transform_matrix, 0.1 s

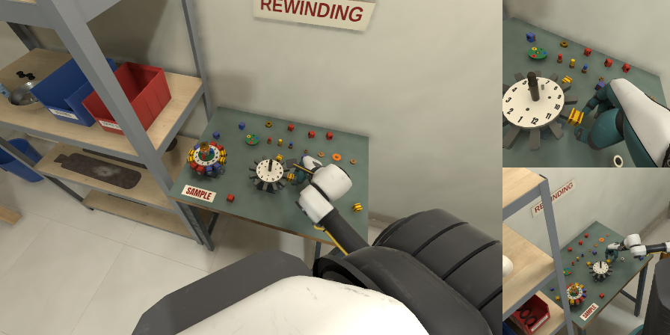R 362 -336 882, 24 26 -94, 74 -67 0, 12, tips 15 28 124, 15 66 126, 7 44 73, -10 40 65, -21 39 59. Base. Head -25 55. Camera 55 -34 1529, 52 -24 -82, -42 -91 0
matrix: 0.630 0.740 0.237 0.362 0.694 -0.673 0.256 -0.336 0.349 0.003 -0.937 0.882; gripper: 0.012; thumb: 0.015 0.028 0.124; index: 0.015 0.066 0.126; middle: 0.007 0.044 0.073; ring: -0.010 0.040 0.065; little: -0.021 0.039 0.059
base: 0.000 0.000 0.000
head: -0.431 0.965

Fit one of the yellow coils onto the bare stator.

matrix: 0.619 0.753 0.223 0.358 0.708 -0.658 0.255 -0.341 0.339 0.000 -0.941 0.882; gripper: 0.007; thumb: 0.015 0.032 0.124; index: 0.015 0.061 0.126; middle: 0.006 0.044 0.075; ring: -0.010 0.041 0.066
head: -0.430 0.965
